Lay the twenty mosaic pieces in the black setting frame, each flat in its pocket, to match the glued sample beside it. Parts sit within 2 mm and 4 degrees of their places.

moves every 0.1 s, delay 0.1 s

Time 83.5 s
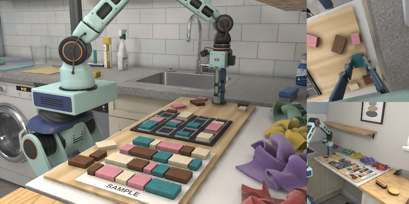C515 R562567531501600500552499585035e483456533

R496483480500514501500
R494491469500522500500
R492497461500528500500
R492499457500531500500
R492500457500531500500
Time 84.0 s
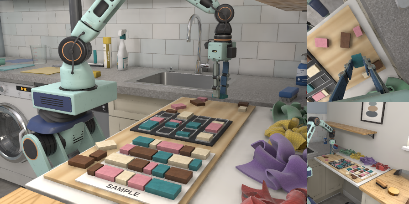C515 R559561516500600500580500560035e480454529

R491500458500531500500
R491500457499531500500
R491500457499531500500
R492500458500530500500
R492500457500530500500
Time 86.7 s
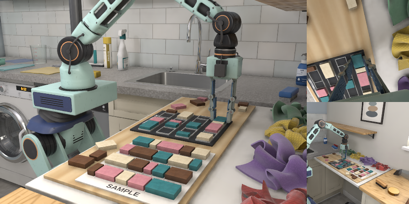C515 R551569471499600500588501453047e486461517

hold
hold
R500491500
R502483502
R509483513
R517489526500499500500
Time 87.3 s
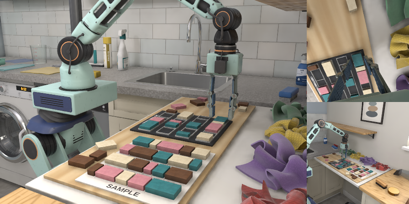C515 R552564473499600500588500453047e485459518

R526495540
R531499549500499500500
R535500554
R535500553500499499500
R534500553
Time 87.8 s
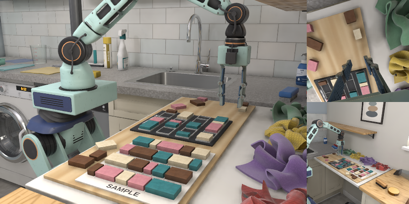C515 R567562496499600500589500454047e491464529

R533501552500499500500
R531504547501499500500
R525507538501499499500
R516509525
R510509515
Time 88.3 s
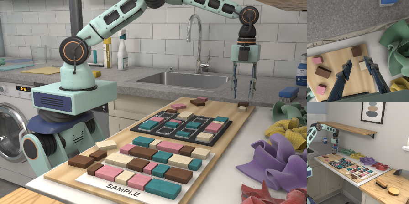C515 R582564521500600500590500456047e499474537

R504506506
hold
R500500500
hold
hold
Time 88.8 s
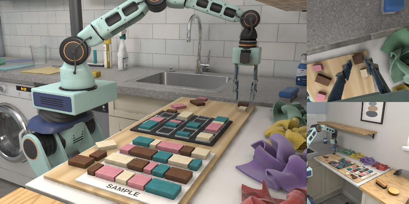C515 R584566523500600500590500456047e499475538

hold
R499505500
R499510500500499500500
R500510500
R500508500
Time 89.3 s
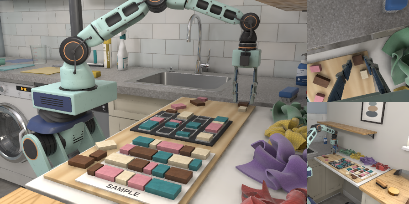C515 R584569523500600500590500456047e500476538

hold
R500501500
hold
hold
R500500500500500500483
hold
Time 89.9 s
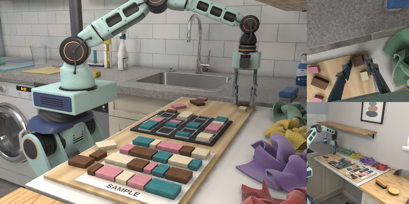C515 R584570523500600500590500456045e500476538

hold
hold
hold
R500500500500500500493
R500494500500500500504
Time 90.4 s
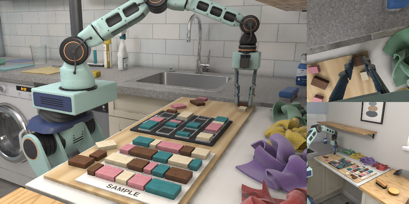C515 R584570523500600500590500456035e500476538

R500483500
R494477495
R483479487
R471486478500501500500
R460494470500501501500
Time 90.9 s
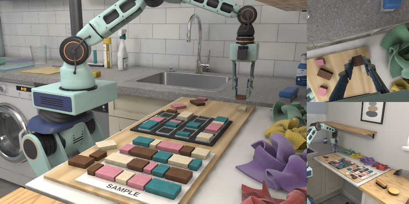C515 R577561518501600500590499456035e494467536

R454498465500501501500
R452499463
R453500465500501501500
R453500465
R454500465
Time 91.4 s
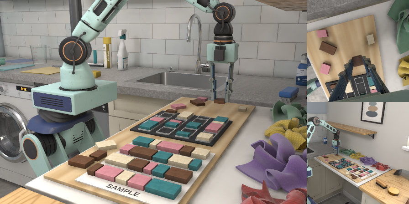C515 R551561498501600500589500455035e478452530

R454500464500501501500
R452500464
R453500465500501501500
R456502467499501501500
R461505471
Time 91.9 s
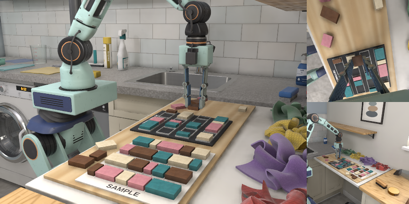C515 R524562478500600500588500453035e466444523

R472507479
R483509486
R492508494
R497504498
hold
